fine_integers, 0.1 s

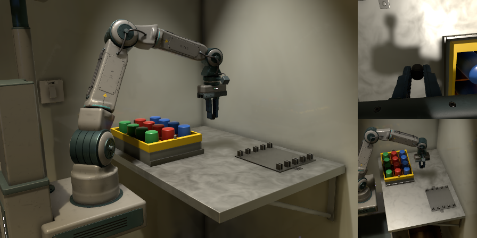R 564 36 138, 1 0 -100, -100 0 -1, 19. Base. Camera -288 -1002 413, 54 81 -21, 83 -56 -3
56366,3613,13766,-22186,22141,-136,1863,0,0,0

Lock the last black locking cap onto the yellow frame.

50699,3145,13856,-22227,22185,-95,0,16,-2,-4
